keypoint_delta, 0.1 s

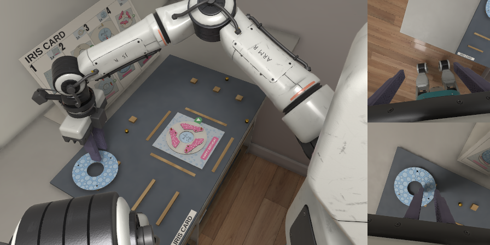R -235 672 462, -1 100 0, 24 0 97, 27. L -65 448 60, 0 100 0, 1 0 100, 128. Base. Camera 718, -2 77 63, 100 2 0

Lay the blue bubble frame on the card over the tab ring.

R497511501498500480502500518 L500500500 B500500500
